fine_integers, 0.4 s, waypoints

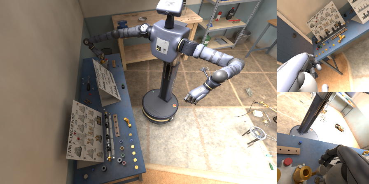R 396 -603 964, 0 0 -100, -38 93 0, 31, tips 15 24 125, 23 69 125, 7 70 125, -10 40 66, -21 39 60. L 419 460 1154, 0 0 -100, -88 48 0, 23, tips 17 -21 106, 16 -73 108, 6 -44 74, -10 -40 66, -21 -39 60. Base. Camera 998 563 1860, -45 -45 -77, -68 73 -4
39600,-60326,96443,-6060,30824,77,3081,1511,2375,12466,2336,6949,12530,652,6963,12521,-995,4045,6577,-2149,3923,5960,41895,45990,115378,-16070,26977,-53,2285,1680,-2061,10630,1643,-7321,10789,637,-4372,7376,-977,-4037,6602,-2114,-3877,5986,0,0,0

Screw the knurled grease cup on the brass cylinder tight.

39604,-60327,96441,-6038,30834,64,1632,1520,2776,12379,2343,6010,12545,654,6036,12540,-995,4045,6677,-2049,3923,5960,41901,45998,115372,-16069,26979,-55,2295,1685,-2068,10625,1635,-7272,10758,638,-4372,7385,-981,-4044,6573,-2093,-3869,5987,-8,-8,3
